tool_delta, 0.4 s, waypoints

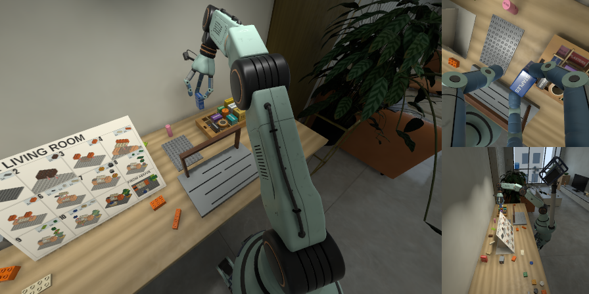R -102 348 606, -34 92 -20, 79 39 47, 40, tips 0 -27 145, 26 14 146, -25 13 146. Base. Head -36 49. Camera 1529, 0 75 66, 100 0 0

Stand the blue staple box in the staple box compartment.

R513577563500497490485t500500500i497500499m504499499 E500500
